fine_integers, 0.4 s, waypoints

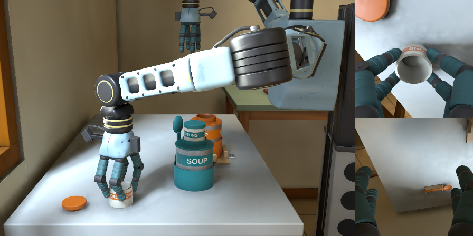R 397 -210 297, 0 0 -100, 0 100 0, 112, tips 19 -66 131, 19 66 131, -19 66 131, -19 -66 131. L 440 410 35, 0 0 -100, -22 -98 0, 31, tips 19 24 130, 19 -24 131, -19 -24 131, -19 23 130. Base. Camera 163 1139 396, 20 -95 -25, -98 -20 0
39715,-20973,29679,-17,-31401,15,11170,1860,-6586,13115,1857,6571,13121,-1857,6571,13121,-1857,-6570,13121,44047,41018,3550,-31204,3440,-1,3148,1881,2365,13016,1857,-2403,13063,-1857,-2440,13054,-1857,2342,13040,0,0,0

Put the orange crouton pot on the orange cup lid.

39721,-20954,29683,-17,-31414,2,11170,1860,-6583,13116,1857,6567,13122,-1857,6567,13122,-1857,-6567,13122,43667,40338,9179,-31307,2465,13,1693,1846,1191,12664,1857,-496,12397,-1857,-515,12390,-1857,447,12382,-25,-1,3
